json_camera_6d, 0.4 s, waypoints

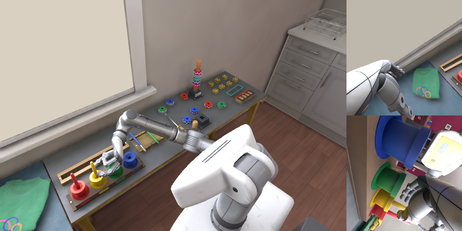R -310 224 885, -76 55 -34, 64 54 -55, 29, tips 15 28 135, 26 73 136, 7 73 135, -11 44 71. L -535 235 536, -3 73 69, 71 50 -49, 104, tips 9 10 133, 25 -112 135, 7 -113 135, -11 -113 131. Base. Camera 895, 3 -73 -69
{"right": {"position": [-0.310, 0.224, 0.885], "rotation": [0.120, 0.636, 0.763, 0.636, 0.541, -0.551], "gripper": 0.029, "thumb": [0.015, 0.028, 0.135], "index": [0.026, 0.073, 0.136], "middle": [0.007, 0.073, 0.135], "ring": [-0.011, 0.044, 0.071]}, "left": {"position": [-0.535, 0.235, 0.536], "rotation": [0.701, -0.474, 0.533, 0.713, 0.499, -0.494], "gripper": 0.104, "thumb": [0.009, 0.010, 0.133], "index": [0.025, -0.112, 0.135], "middle": [0.007, -0.113, 0.135], "ring": [-0.011, -0.113, 0.131]}, "base": [0.000, 0.000, 0.000]}

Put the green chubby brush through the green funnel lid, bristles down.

{"right": {"position": [-0.247, 0.166, 0.930], "rotation": [0.431, 0.661, 0.614, 0.339, 0.512, -0.789], "gripper": 0.034, "thumb": [0.015, 0.026, 0.134], "index": [0.026, 0.076, 0.135], "middle": [0.007, 0.077, 0.135], "ring": [-0.011, 0.044, 0.071]}, "left": {"position": [-0.534, 0.235, 0.536], "rotation": [0.701, -0.475, 0.532, 0.712, 0.499, -0.494], "gripper": 0.104, "thumb": [0.009, 0.010, 0.133], "index": [0.025, -0.112, 0.135], "middle": [0.007, -0.113, 0.135], "ring": [-0.011, -0.113, 0.131]}, "base": [0.000, 0.000, 0.000]}
